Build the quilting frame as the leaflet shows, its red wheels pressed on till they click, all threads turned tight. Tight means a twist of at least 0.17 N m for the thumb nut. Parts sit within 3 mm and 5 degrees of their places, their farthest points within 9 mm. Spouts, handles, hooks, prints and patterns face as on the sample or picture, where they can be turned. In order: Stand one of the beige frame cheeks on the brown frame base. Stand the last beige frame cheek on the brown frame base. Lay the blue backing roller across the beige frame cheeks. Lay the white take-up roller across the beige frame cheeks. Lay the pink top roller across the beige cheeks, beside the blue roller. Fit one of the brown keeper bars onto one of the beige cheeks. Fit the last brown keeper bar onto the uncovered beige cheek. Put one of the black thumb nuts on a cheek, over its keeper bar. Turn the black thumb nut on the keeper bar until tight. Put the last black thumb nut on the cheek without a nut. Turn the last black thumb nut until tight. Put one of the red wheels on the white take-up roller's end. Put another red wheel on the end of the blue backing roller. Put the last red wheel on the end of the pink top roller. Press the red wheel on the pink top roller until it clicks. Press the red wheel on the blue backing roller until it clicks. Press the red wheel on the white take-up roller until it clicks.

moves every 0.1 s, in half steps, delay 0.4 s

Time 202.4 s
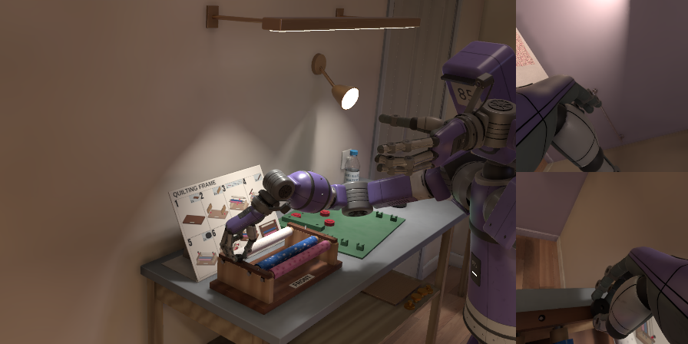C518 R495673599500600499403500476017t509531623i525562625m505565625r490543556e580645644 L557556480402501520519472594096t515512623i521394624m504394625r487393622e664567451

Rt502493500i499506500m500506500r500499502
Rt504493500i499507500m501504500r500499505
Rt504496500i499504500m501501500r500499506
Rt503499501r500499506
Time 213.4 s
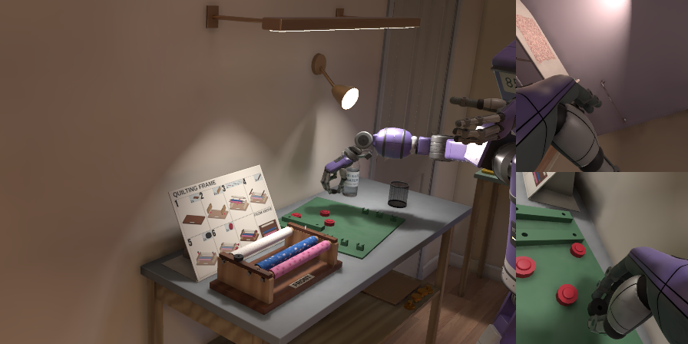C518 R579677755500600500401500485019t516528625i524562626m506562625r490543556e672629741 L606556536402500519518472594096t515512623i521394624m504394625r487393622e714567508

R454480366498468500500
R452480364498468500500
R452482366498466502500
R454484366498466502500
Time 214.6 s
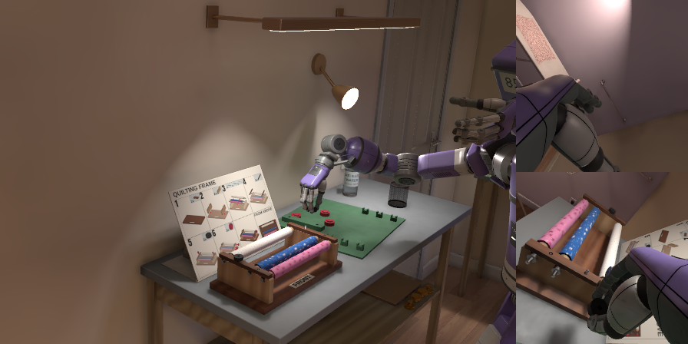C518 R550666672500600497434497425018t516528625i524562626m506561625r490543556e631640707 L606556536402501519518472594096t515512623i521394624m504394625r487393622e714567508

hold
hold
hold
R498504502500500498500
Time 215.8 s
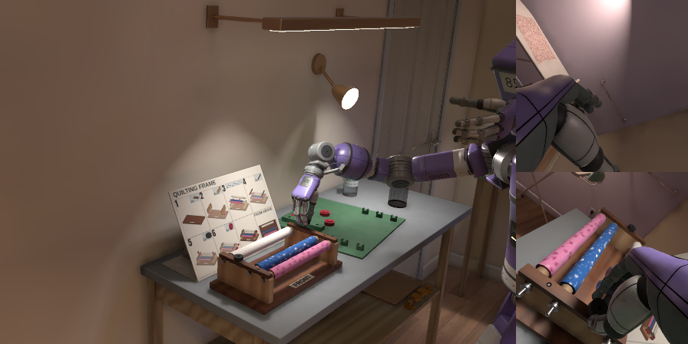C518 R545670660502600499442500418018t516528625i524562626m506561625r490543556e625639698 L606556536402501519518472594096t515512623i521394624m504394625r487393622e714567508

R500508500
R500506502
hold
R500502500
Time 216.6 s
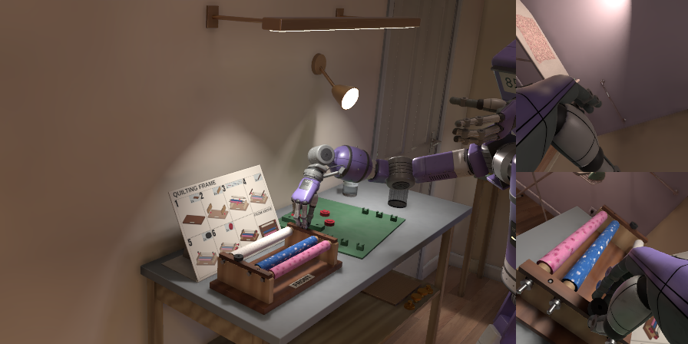C518 R545672660502600499442500418018t516529624i524563626m507562625r490543556e626640698 L606556536402501519518472594096t515512623i521394624m504394625r487393622e714567508

R502498498502520504500t500499500i500501500m500501500
R502500498500544502500
R502500500500574500500
R502502500500596500500
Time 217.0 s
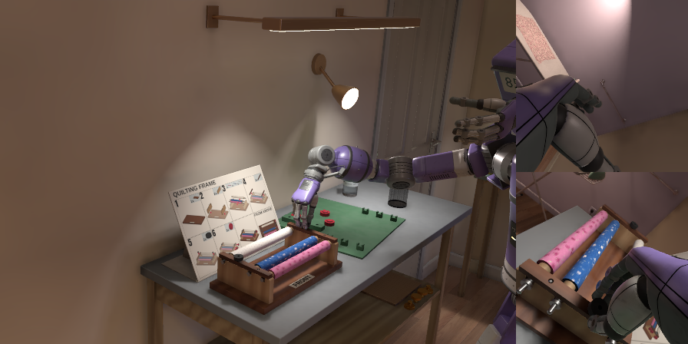C518 R546672660500600500442500419019t515528624i524563626m507562625r490543556e626640700 L606556536402500519518472594096t515512623i521394624m504394625r487393622e714567508

R500500498500606500500t501502500
R498500498498608500500m500498500
R498500498498608500500
R500500500500610500500m500497499
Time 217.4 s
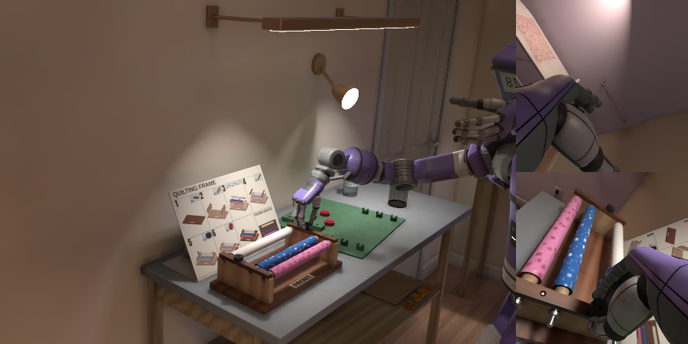C518 R546672660500600500411500454022t515527624i524564626m507564626r490543556e631644704 L606556536402501519518472594096t515512623i521394624m504394625r487393622e714567508

R500498500500612500500
R500500500500610498500m500496498
R500500498500612498500t500502499
R500500498502606498500t500499499i500503500m499499499
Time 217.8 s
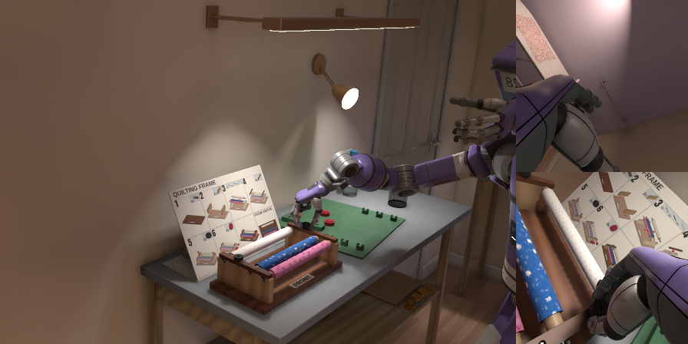C518 R546672660500600499404500528021t516527624i524564626m507564626r490543556e628647696 L606556536402501519518472594096t515512623i521394624m504394625r487393622e714567508

R502498498502586498500t500496499i500504500m499502499
R502498498502560498500i500504500m499503499
R502500498500512498500t500498500e493488489
R500500498500466500500t500501501m500502501
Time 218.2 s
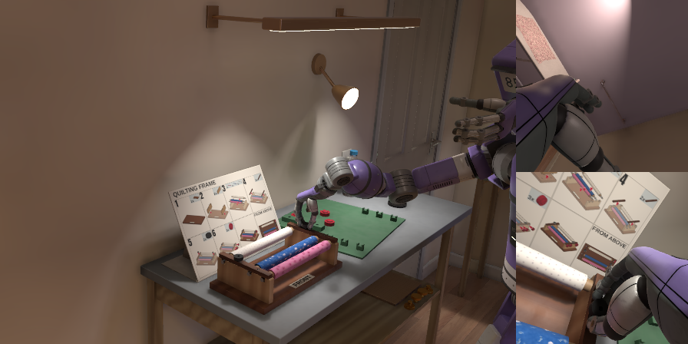C518 R545672660499600499450501586022t516527624i524564626m507564625r490543556e621644677 L606556536402501519518472594096t515512623i521394624m504394625r487393622e714567508

R500502502500424500500i500502500m501502501r500499502
R500500502500396500500r500498504
R502502502500382500500t499500500i500501500m500501500r500499505e540524609
R502500500500382500500i500499500r500499505
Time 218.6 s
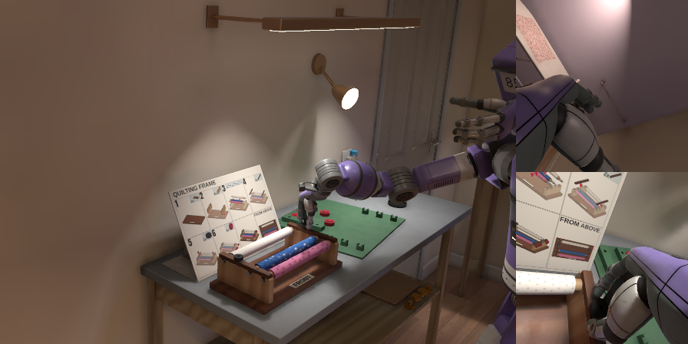C518 R546672660500600500462500593029t516524624i524568626m506567625r490543556e620642673 L606556536402501519518472594096t515512623i521394624m504394625r487393622e714567508

R502500500500380500500r500499505
R500500500498382500500r500499504
R498500500498380500500r500499503
R498498502498380500500
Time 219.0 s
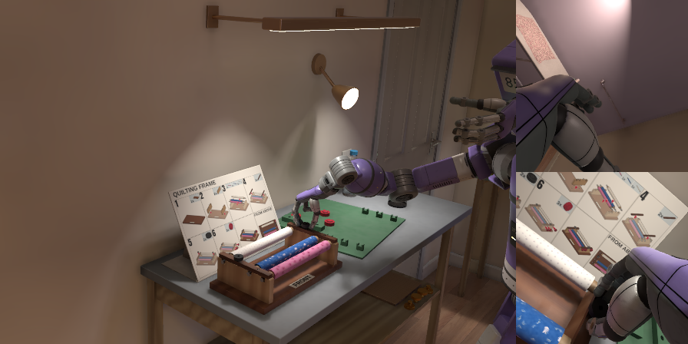C518 R546672660500600500408500540029t515525624i524569626m506569625r490542561e627647693 L607556536402500519518472594096t515512623i521394624m504394625r487393622e714567508

R498498502498380500500
R498496502498386500500t500502500i500496500m500498500
R498496498496406502500t500505500m500495500
R498498498498430502500m500496500
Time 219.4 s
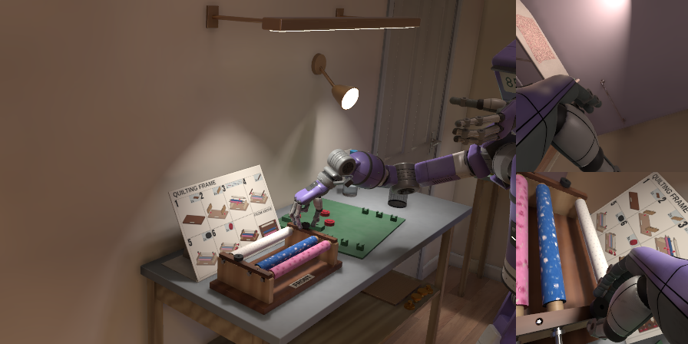C518 R546673660501600501408501460029t515525624i524569626m506569625r490540566e631644703 L607556536402501519518472594096t515512623i521394624m504394625r487393622e714567508

R498500500500478500500t500504499i499497499m500498499
R500500500500528500500t501508498i499495498m500497498r500501498
R500500502500572500500t501513496i499493498m500495498r500500497
R502500502500598500500r500500497
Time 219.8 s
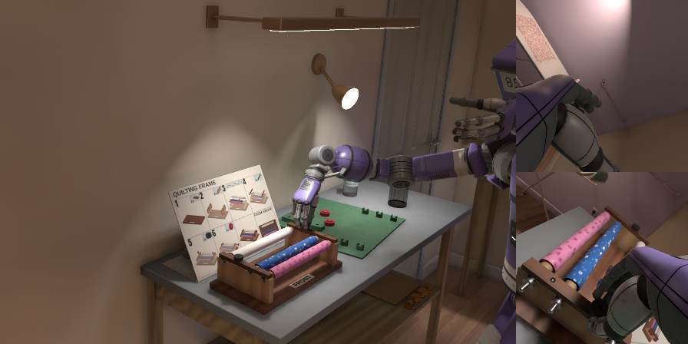C518 R546672660500600500454499411022t515528624i524565626m506565625r490540566e625638698 L606556536402501519518472594096t515512623i521394624m504394625r487393622e714567508

R500500500500610500500t501512497i499493499m500495499r500500497
R500500498500614500500i499492498r500500497
R500500498500618500500r500500497
R500500500500616500500t501510497i499494498m500496498r500500497
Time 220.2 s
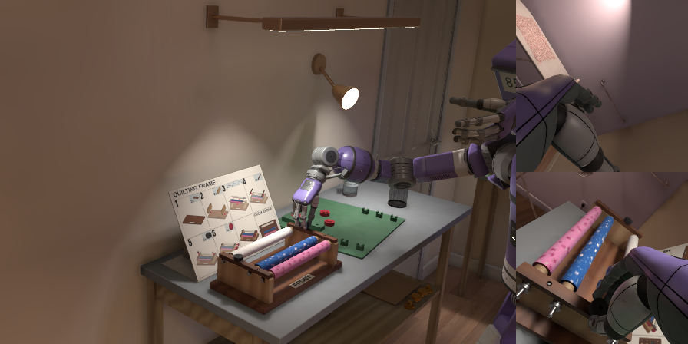C518 R546672660500600500423500437019t515530624i524564625m506564625r490540563e629642703 L606556536402501519518472594096t515512623i521394624m504394625r487393622e714567508

R500500500500618500500t502507499i499495499m500497499r500501497
R498500500500620500500t502506499i499496499m500498499e460494415
R498500500500620500500t501506499
R500500500500622498500t501504499i499497499m500499500r500501499
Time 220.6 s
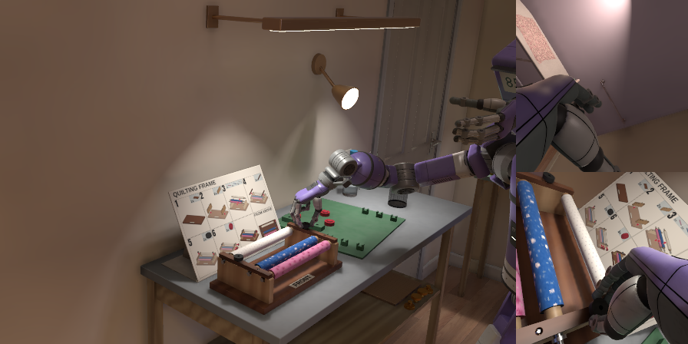C518 R546672660500600500401500511019t515530624i524563625m506564625r490540559e629646699 L606556536402501519518472594096t515512623i521394624m504394625r487393622e714567508

R502498498502602498500t501504499i499498499r500501500
R502500498502580498500t501503499r500500501
R502500498502548498500r500500502
Rt501505499
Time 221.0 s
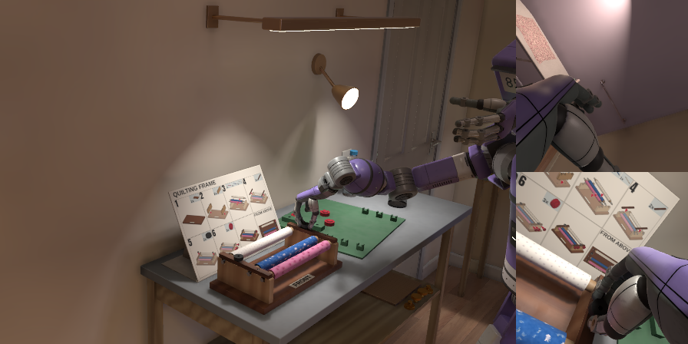C518 R545672660499600499443501582020t515528624i524563625m507564625r490542557e622644680 L607556536402501519518472594096t515512623i521394624m504394625r487393622e714567508

R502500500500504500500t502508498i499495499m500497499
Rt502510497i499494498m499496498r500500499
Rr500501498
Rt501509498i499494499m500496499
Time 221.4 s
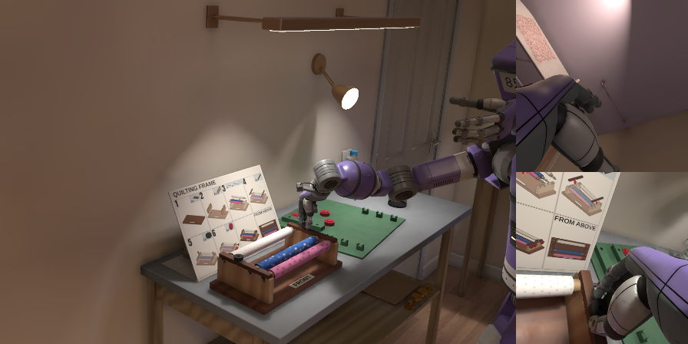C518 R546672660500600500478500598021t515528624i524564625m507564625r490542558e618638668 L606556536402501519518472594096t515512623i521394624m504394625r487393622e714567508

Rt500504500i500497500m500499500r499500500
Rt500499500i500501500m501501500r500499502
R500500500t500499500m500501500
Rt500498500i500502500m500502500
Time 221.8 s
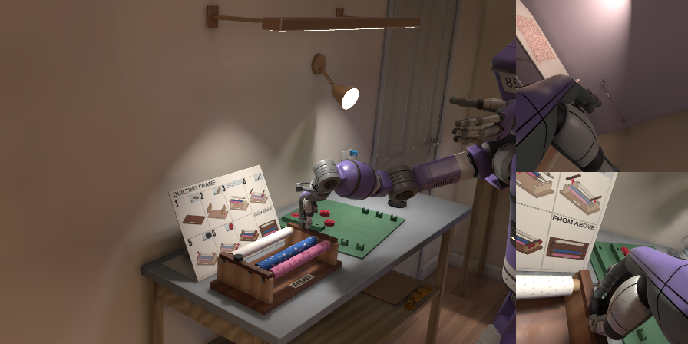C518 R546672660499600500478500598019t516529624i524564626m506564625r490543557e618639669 L606556536402501519518472594096t515512623i521394624m504394625r487393622e714567508

Rt500498500i500502500m500503500
Ri500502500
Ri500502500m500502500r500499502
Ri500502500r500499504
R500500500500484500500t499499500m500501500r500499505
R500500500500460500500r500499504
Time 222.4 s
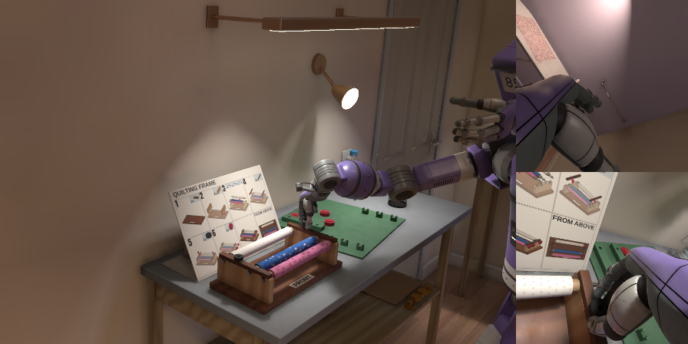C518 R546672660500600500478500598026t516526624i524567626m506567625r490542559e618639669 L606556536402501519518472594096t515512623i521394624m504394625r487393622e714567508

R500502502500428500500r500500503e522532578
R500502502500402500500r500500502
R502500502500386500500
R502500500500382500500
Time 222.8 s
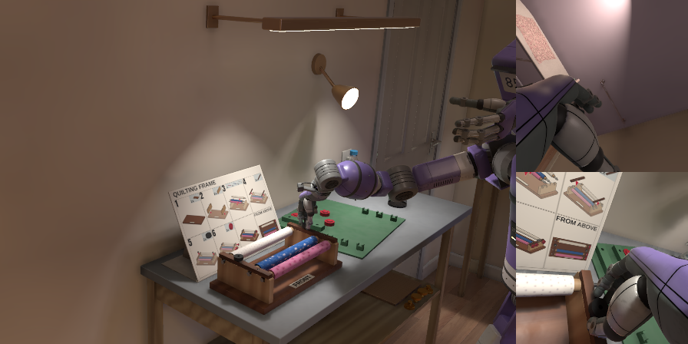C518 R546672660499600500466500594028t515525624i524569626m506568625r490540564e619641672 L606556536402501519518472594096t515512623i521394624m504394625r487393622e714567508

R500500500500380500500
R500500500498380500500
R500498500498380500500
R500498502498382500500
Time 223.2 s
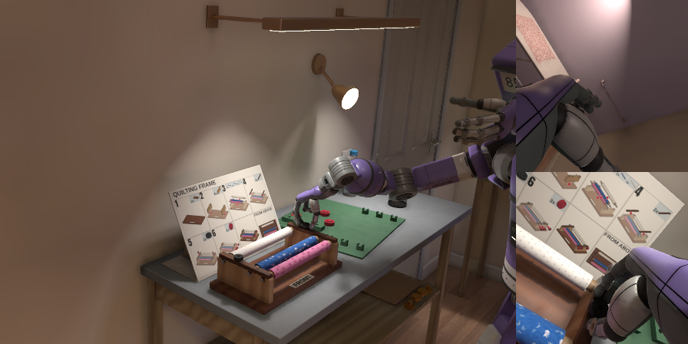C518 R546673660500600500411500546028t515525624i524569626m506569625r490540566e626646692 L606556536402501519518472594096t515512623i521394624m504394625r487393622e714567508

R498498502498384500500
R496498502498386500500i500499500
R496498498496402502500t500502500i500498500m500498500
R498498500498418502500t500504499i500497499
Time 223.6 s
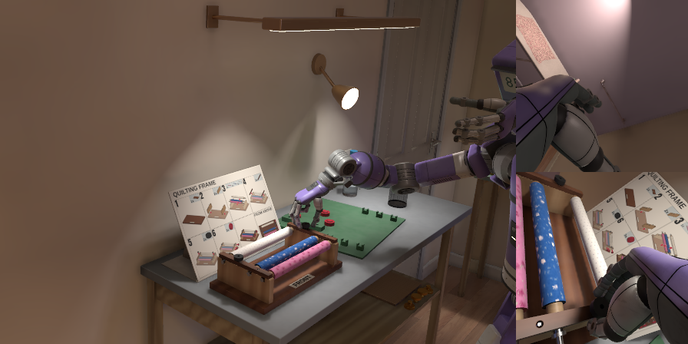C518 R546673660500600501406501465028t515525624i524569626m506569625r490540566e631644704 L607556536402500519518472594096t515512623i521394624m504394625r487393622e714567508

R500498500500464500500t500502500i500497500
R500498500500514500500t500501500i500499500
R502500500500560500500t501506499i499497499m500498499r500500498
R502502502500590500500t501512497i499495498m500495498r500500497e537542537
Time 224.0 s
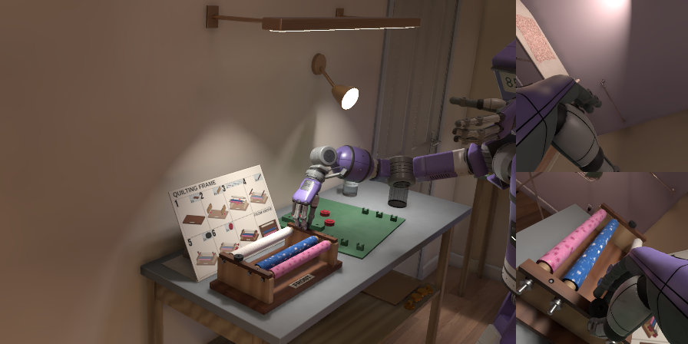C518 R546673660500600500451500413025t515527624i524567625m506567625r490540566e625638698 L606556536402501519518472594096t515512623i521394624m504394625r487393622e714567508

R500500500500610500500t501513496i499494498m500494498r500500497
R500500498500616500500t501511497i499493499r500500497
R498500498500620500500r500500497
R498500500500622500500r500500497
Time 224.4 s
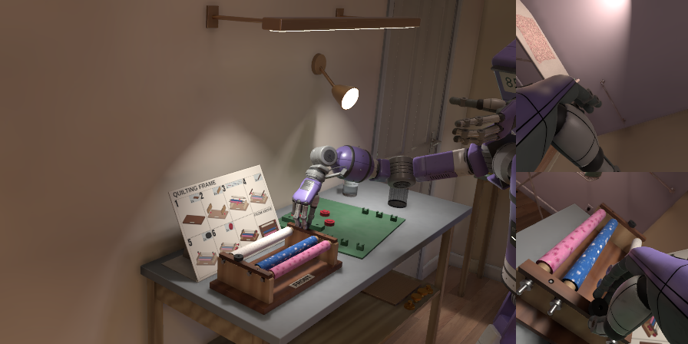C518 R546673660500600500427500432020t515530624i523565625m506565624r490540564e629642703 L606556536402501519518472594096t515512623i521394624m504394625r487393622e714567508

R498500500500620500500t502511497i499493498r500500497
R498500500500622500500r500501497e462494419
R498500500500620500500
R500498500502618498500
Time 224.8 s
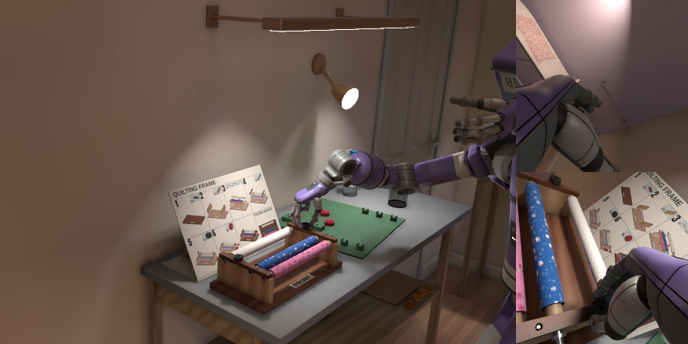C518 R546673660500600500400500507019t514530623i523564625m506564624r490540560e630647699 L607556536402500519518472594096t515512623i521394624m504394625r487393622e714567508

R500498500502608498500t501506498i500497499m500498499
R500500500502584498500t500501500i500501500m500501500r500499501
Rt500499500
R502500500502490500500i500502500m500502500
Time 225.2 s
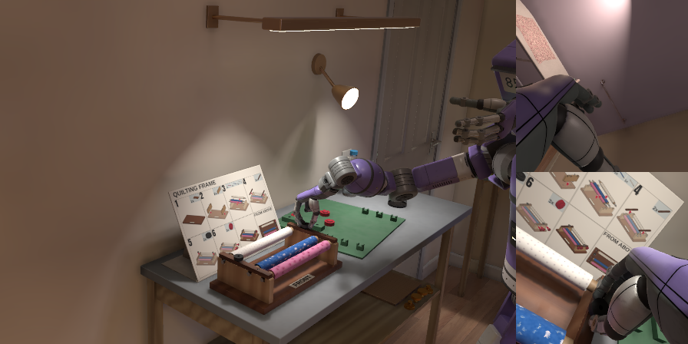C518 R546672660499600499439501580019t514530624i523564625m506564624r490541557e622645681 L607556536402501519518472594096t515512623i521394624m504394625r487393622e714567508

R502500502500442500500t501499500i500502500m500502500
R502502502500406498500e529534594
R500500502500390500500
R502502500500380500500
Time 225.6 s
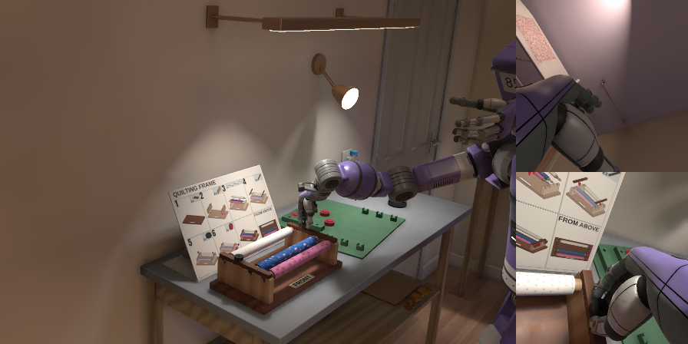C518 R546672660499600500468500595022t514528624i524566625m506565624r490540558e619641671 L606556536402501519518472594096t515512623i521394624m504394625r487393622e714567508

R502500500500380500500m500499500
R500500500500378500500t499500500i500501500m500499500r500500501
R500500500498380500500t500499500m500501500r500500504
R500500500498380500500r500500505
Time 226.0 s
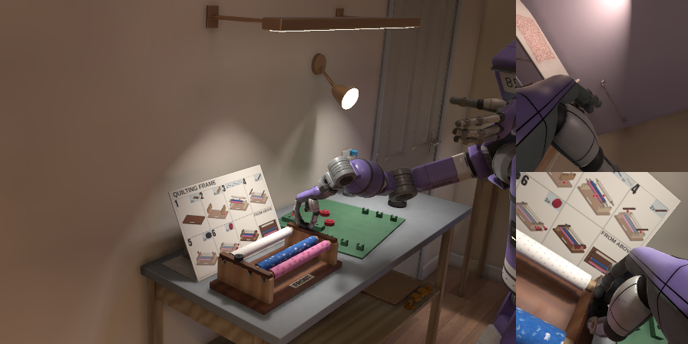C518 R546672660500600500414500550025t515527624i524567625m506567624r490540558e626647691 L606556536402500519518472594096t515512623i521394624m504394625r487393622e714567508

R498498502498384500500t500499500i500501500m500502501r500500505
R498496502498386500500t500499500
R498498500498394500500t500504500i500496500m500497500r500500503
R498498498498416500500t501503500i500499500m500499500r500500501
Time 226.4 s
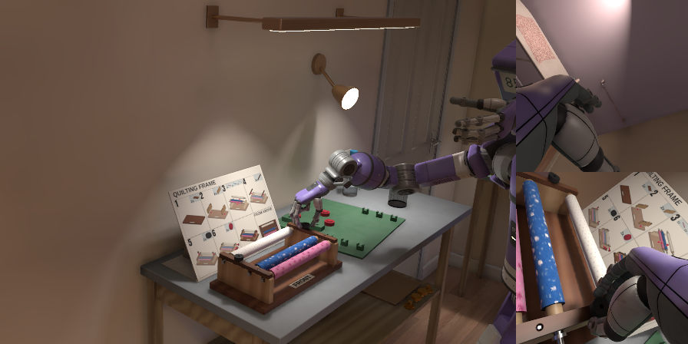C518 R546673660500600501405501468026t515526624i524568625m506567624r490540562e631645703 L607556536402500519518472594096t515512623i521394624m504394625r487393622e714567508

R500500498498452500500t500500501m500499500r500500501
R500498498498504502500t501500500i499500500
R500500500500552500500t500506498i500497499m500497499r500500499
R502500502502586500500t501512497i500494499m500495498r500500497
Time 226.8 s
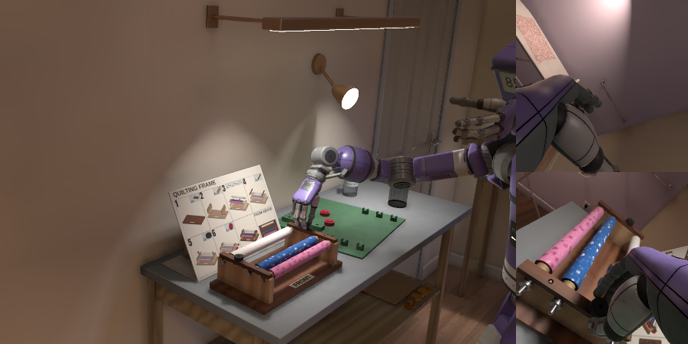C518 R546673660500600500449500414023t515528624i524566625m506566625r490540566e625638699 L606556536402501519518472594096t515512623i521394624m504394625r487393622e714567508

R500500500500606500500t501514496i500493498m500494498
R500500498500616500500i499494499r500500497
R500500498498618500500r500500497
R498500498500620500500t502511497
